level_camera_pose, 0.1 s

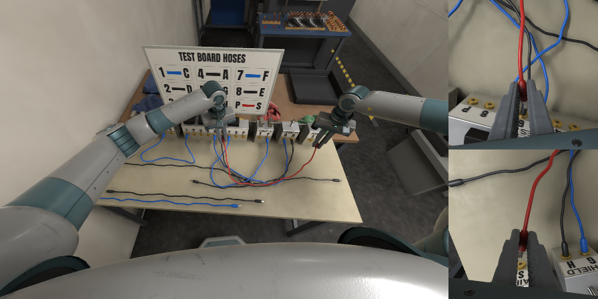R 426 623 443, 0 100 0, -90 0 43, 12. L -8 624 475, 11 99 1, -95 10 -30, 12. Base. Head -5 56. Camera 763, 0 83 56, 100 0 0
R607656361500600500410500543012 L498656369511599501405510470012 B500500500 E500500

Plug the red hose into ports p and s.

R611661365500600500402500519000 L516661371513599499401513494000
